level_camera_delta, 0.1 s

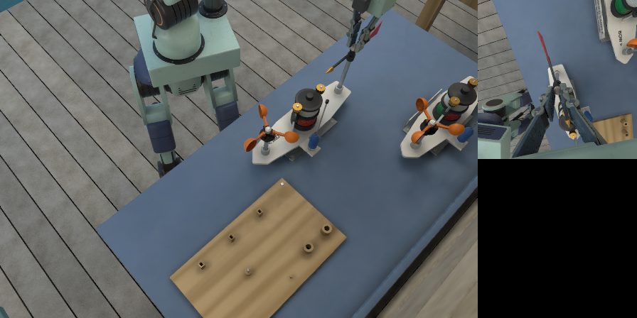R 305 749 742, 1 100 0, 68 -1 -74, 13. Base. Camera 1004, 0 88 47, 100 0 0

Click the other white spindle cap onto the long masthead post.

R499516499501500501487 B500500500
